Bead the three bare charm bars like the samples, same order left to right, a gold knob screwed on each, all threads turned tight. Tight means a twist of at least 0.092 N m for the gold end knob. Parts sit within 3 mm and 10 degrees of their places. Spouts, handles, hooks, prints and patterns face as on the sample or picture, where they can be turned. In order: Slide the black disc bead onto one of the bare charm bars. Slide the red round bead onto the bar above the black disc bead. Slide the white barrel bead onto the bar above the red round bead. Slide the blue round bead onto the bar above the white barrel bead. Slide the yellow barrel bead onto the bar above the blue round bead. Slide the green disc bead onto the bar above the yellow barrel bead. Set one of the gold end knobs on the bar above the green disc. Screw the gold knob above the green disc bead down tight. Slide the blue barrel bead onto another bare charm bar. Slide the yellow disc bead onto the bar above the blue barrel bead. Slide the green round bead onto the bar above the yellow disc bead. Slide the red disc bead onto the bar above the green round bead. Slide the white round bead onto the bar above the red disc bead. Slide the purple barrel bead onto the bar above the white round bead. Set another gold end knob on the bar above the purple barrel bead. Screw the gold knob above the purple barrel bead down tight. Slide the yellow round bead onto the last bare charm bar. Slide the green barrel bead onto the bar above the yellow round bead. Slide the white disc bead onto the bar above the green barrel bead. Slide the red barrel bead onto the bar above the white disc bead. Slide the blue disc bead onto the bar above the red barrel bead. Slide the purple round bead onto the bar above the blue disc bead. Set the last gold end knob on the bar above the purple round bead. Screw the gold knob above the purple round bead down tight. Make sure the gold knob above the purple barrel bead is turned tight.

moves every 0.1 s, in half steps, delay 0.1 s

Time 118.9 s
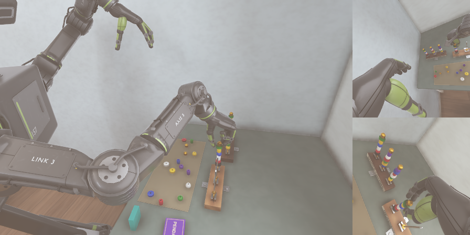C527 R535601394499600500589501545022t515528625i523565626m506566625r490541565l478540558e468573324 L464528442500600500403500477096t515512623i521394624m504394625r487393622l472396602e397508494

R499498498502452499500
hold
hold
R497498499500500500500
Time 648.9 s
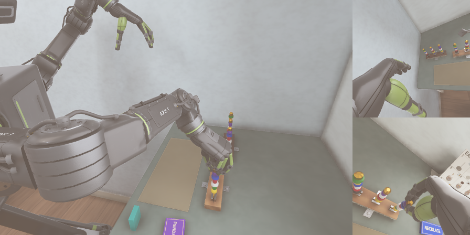C527 R526602363499600500594501466006t515536624i524556624m506558625r490543556l478542551e465542305 L464528442500600500403500477096t515512623i521394624m504394625r487393622l472396602e397507494

R498496501500514500500
R498496501500512500500
hold
hold
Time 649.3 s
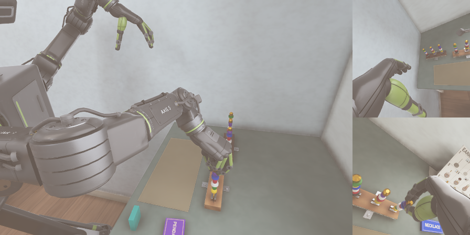C527 R526602363499600500591501459006t515536624i524556624m506558625r490543556l478542551e466542307 L464528442500600500403500477096t515512623i521394624m504394625r487393622l472396602e397507494

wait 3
R500496500
hold
hold
R500494500500514500500
R498494501500526500500
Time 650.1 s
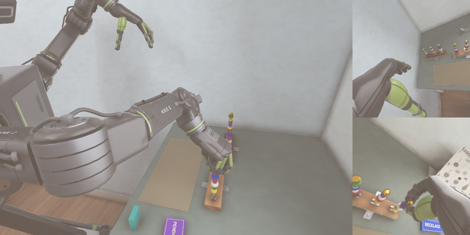C527 R526602363499600500590501456006t515536624i523556624m506557625r490543556l478542551e466543308 L464528442500600500403500477096t515512623i521394624m504394625r487393622l472396602e397507494

R498494501500520500500
hold
Rt499518492i499493497m499488493
Rt493515493i499492497m499488494
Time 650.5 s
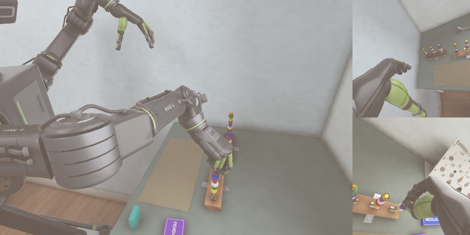C527 R527602363499600500586501448000t526550619i523554624m506556624r490543556l478542551e467543310 L464528442499600500403499477096t515512623i521394624m504394625r487393622l472396602e397507494

R496496500t492507497
hold
Ri498491497
hold
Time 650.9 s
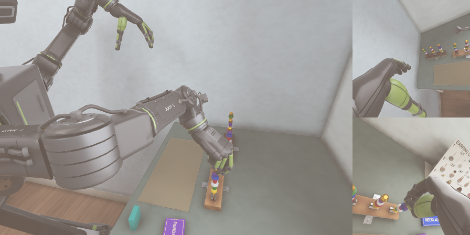C527 R527602363499600500586501448000t526550619i523556625m505555624r490543556l478542551e467543310 L464528442500600500403500477096t515512623i521394624m504394625r487393622l472396602e397507494

R497498499500500500500i498489496m500490495
hold
Rt493508496
hold
R497498499500500500500t492507496i497489496m499490495
hold
Ri498490496
Rt493507495
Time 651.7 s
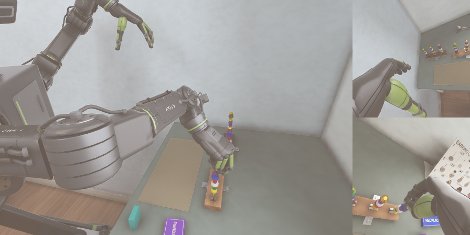C527 R527602363499600500585501448000t525548618i523555625m505552624r490543556l478542551e467543310 L464528442499600500403499477096t515512623i521394624m504394625r487393622l472396602e397507494

hold
Rt495504496i499493497m500493496l500500501
Rt493493501i500502500m501501499r500499504l500500503
Rt491480504i501512502m501511501r500498508l501498507
Rt490475505i501515502m501515501r500499506l501498507
R492496501t489475506m501513502
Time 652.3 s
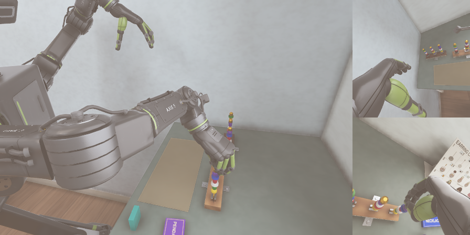C527 R528602363500600500585500448007t524541618i523565627m506561624r490541563l479540557e467543310 L464528442499600500403499477096t515512623i521394624m504394625r487393622l472396602e397507494

Rt488476506i500504500r500500502l500499502
Rt493490502m500502500l500500501
Rt500501501r500500502l500500501
Rt502505500i500499499r500500502
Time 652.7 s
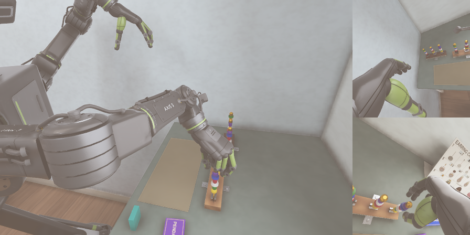C527 R527602363499600500585501448034t512520624i524570627m506568625r490541565l478539559e467543310 L463528441500600500403500477096t515512623i521394624m504394625r487393622l472396602e397507494

Rt503506500
Rr500499501
Ri500499500
Rt500501500
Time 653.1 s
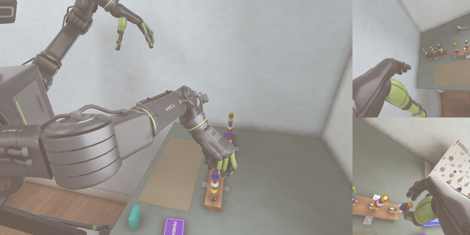C527 R527602363499600500585501448028t515525624i524568626m506568625r490540566l478539559e467543310 L464528442500600500403500477096t515512623i521394624m504394625r487393622l472396602e397507494

hold
hold
hold
R497498499500498500500
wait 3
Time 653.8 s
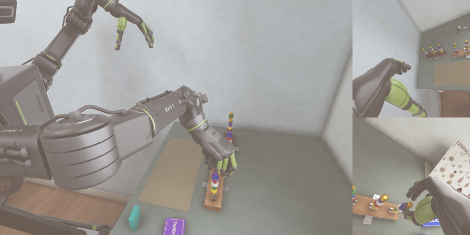C527 R527602363499600500586501449027t515526624i523568626m506568625r490540566l478539559e467543310 L464528442500600500403500477096t515512623i521394624m504394625r487393622l472396602e397507494

R494498500500492500500i500497499
R490498502500480500500t501508498i500494498m500496499r500500498l501500499
R492496501500458500500t500502500i500497499m500499500r499500500l501500500
R496498501500436500500t501510498i499495499m500495499r500501498l500500499
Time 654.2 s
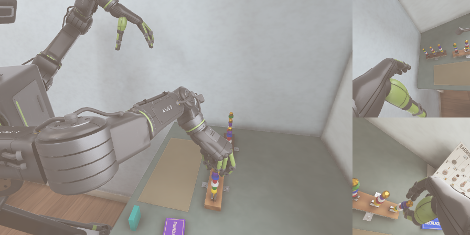C527 R526602364499600500593501464019t516530623i523563624m506565624r490540565l479539559e465543306 L464528442500600500403500477096t515512623i521394624m504394625r487393622l472396602e397507494

R497498499502424499500t499498501i500502501m500500501r500500501l500500501e479508444
R497498499503422501500t500504499i500499500m500497499r500500499l500500499
R497498499502422499500t499496502i501503501m500501501r500500501l500500501
R499498498502428499500
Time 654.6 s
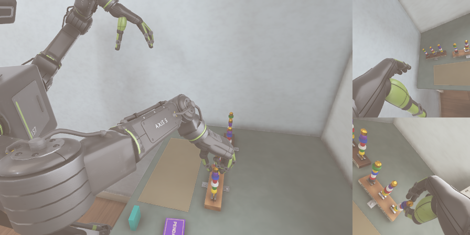C527 R526602364499600500598501521017t515532623i523563625m506563624r490540565l479539559e460546294 L464528441500600500403500477096t515512623i521394624m504394625r487393622l472396602e397507494

R499496498500456500500m500502501
Re499498498
R498498501500498500500
R498498501
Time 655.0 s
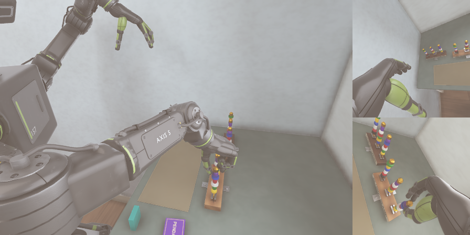C527 R526602363499600500592501540022t515529625i524565625m506565625r490540566l478539560e459546292 L464528441500600500403500477096t515512623i521394624m504394625r487393622l472396602e397507494

Rt500507500i500495500m500495500
hold
R497498499t500507500i500495500m500495500
Rt500501500i500495500m500495500
